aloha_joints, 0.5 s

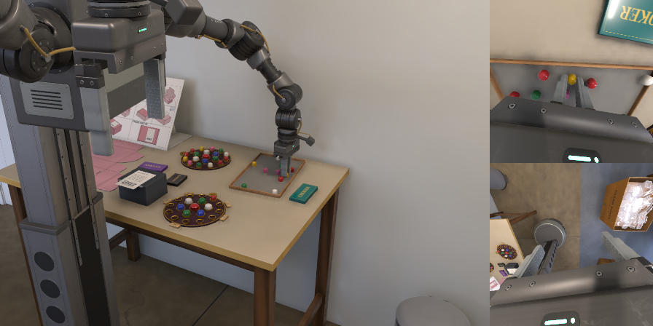R joints -13 138 16 107 -72 43 127, 413 -479 591, 0 0 -100, 0 -100 0, 110. L joints 51 63 -102 68 -40 0 -99, 373 599 25, 0 0 -100, -27 -96 0, 16. Torso joints 912. Base. Camera 687 -928 779, -27 87 -42, 96 30 0
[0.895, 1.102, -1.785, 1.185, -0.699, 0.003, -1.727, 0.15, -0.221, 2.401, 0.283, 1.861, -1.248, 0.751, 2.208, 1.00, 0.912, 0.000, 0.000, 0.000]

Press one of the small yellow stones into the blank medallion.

[0.918, 1.209, -1.755, 1.508, -0.757, -0.173, -1.601, 0.00, -0.222, 2.401, 0.283, 1.860, -1.248, 0.751, 2.207, 1.00, 0.912, 0.000, 0.000, 0.000]
